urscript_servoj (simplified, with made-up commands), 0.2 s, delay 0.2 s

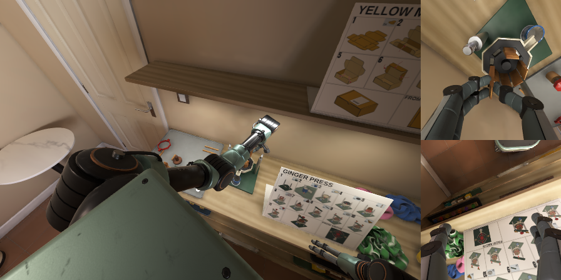R joints -8 10 120 9 -96 -85, 420 -270 1035, 25 0 -97, 0 100 0, 126, tips 0 -75 146, 12 74 147, -12 74 147. L joints 42 -7 55 -16 -91 -24, 650 211 1059, 11 18 -98, -89 46 -2, 0, tips 0 10 145, 12 -7 146, -12 -8 146. Torso joints 945. Base. Head 41 48. Camera 113 52 1705, 50 44 -74, 66 -75 0
right: servoj([-0.1462, 0.1743, 2.0914, 0.1626, -1.6793, -1.4824])
right: rq_move(0)
right: set_thumb([0.000, -0.075, 0.146])
right: set_index([0.012, 0.074, 0.147])
right: set_middle([-0.012, 0.074, 0.147])
left: servoj([0.7333, -0.1294, 0.9631, -0.2849, -1.5964, -0.4163])
left: rq_move(255)
left: set_thumb([0.000, 0.010, 0.145])
left: set_index([0.012, -0.007, 0.146])
left: set_middle([-0.012, -0.008, 0.146])
set_torso([0.945])
set_base([0.000, 0.000, 0.0000])
set_head([0.7234, 0.8362])

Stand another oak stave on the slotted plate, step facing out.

right: servoj([-0.1456, 0.1738, 2.0905, 0.1620, -1.6795, -1.4828])
left: servoj([0.7366, -0.1213, 0.8422, -0.2781, -1.4789, -0.3858])
left: set_thumb([0.000, -0.010, 0.134])
left: set_index([0.012, 0.009, 0.139])
left: set_middle([-0.012, 0.007, 0.140])
set_base([0.000, 0.000, -0.0001])
set_head([0.7212, 0.8366])
